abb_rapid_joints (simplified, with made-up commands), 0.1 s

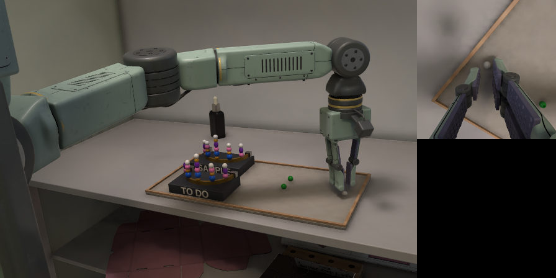R joints 7 94 93 63 86 89 82, 734 -407 44, 0 0 -100, -47 88 0, 17. Torso joints 483. Base. Camera -147 -409 431, 90 29 -32, 28 -96 -8
MoveAbsJ [7.3,93.6,92.6,62.8,85.8,89.3,81.7], v10, fine, tool0;
g_MoveTo 17.1;
Set_torso [482.9];
Set_base [0.0,0.0,0.0];

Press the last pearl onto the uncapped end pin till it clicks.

MoveAbsJ [7.2,93.4,92.7,63.2,85.9,89.2,81.5], v20, fine, tool0;
Set_base [-0.1,0.0,0.0];
